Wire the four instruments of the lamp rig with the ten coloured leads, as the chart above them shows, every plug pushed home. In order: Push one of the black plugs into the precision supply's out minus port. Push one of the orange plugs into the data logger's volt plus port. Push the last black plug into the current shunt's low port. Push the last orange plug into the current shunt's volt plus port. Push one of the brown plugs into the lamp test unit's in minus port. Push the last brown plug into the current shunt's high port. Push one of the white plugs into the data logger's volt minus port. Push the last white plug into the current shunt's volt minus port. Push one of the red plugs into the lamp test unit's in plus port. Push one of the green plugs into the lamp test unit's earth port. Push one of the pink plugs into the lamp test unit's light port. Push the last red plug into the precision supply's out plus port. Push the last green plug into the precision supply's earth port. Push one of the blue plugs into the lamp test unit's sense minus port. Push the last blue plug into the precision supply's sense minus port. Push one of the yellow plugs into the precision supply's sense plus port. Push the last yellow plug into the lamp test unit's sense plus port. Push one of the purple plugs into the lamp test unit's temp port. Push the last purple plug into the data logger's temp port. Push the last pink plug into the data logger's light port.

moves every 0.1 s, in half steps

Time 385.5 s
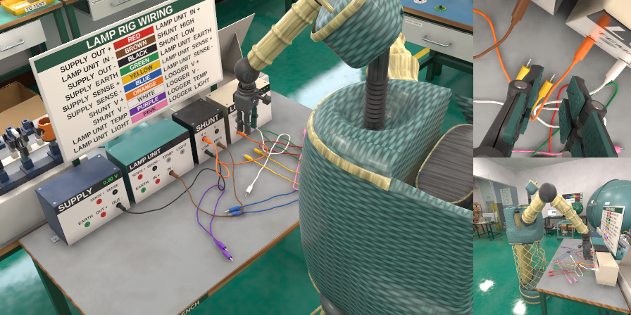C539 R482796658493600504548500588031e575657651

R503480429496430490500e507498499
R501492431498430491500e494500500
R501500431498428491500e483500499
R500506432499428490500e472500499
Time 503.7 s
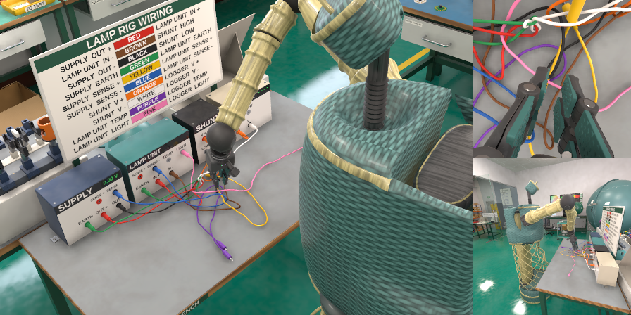C539 R458803597486593534593500536018e529672645

R501520472521512508500
R501522475520512506500
R502524476518512505500
R502528485
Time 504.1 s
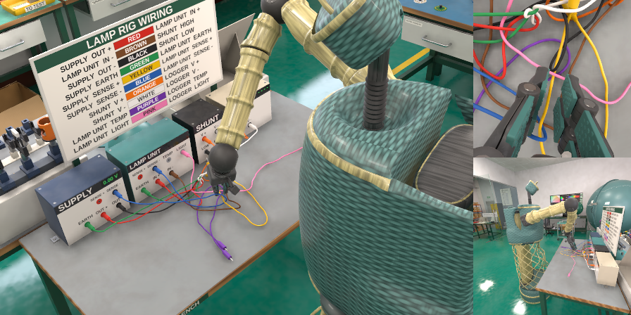C539 R458808592486587548596500528018e515676639

R500532494
R501532501
R501530501
R500518500
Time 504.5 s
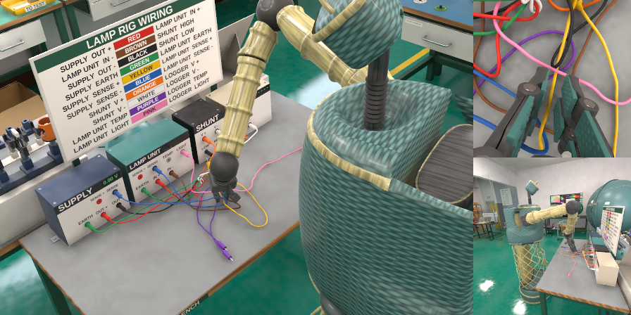C539 R458815592486587548596500528018e511681638

hold
hold
hold
R499500499
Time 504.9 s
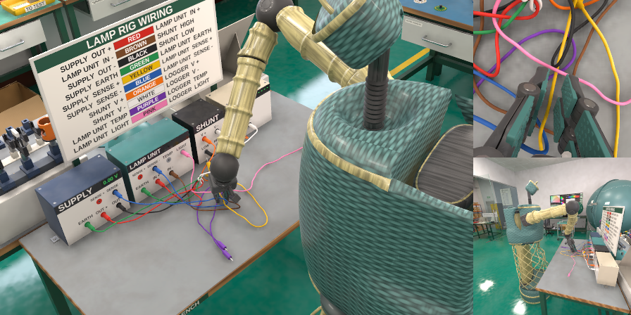C539 R458815592486587548596500528018e511682638

R499502499500500500494
R500504500
R500506500
hold
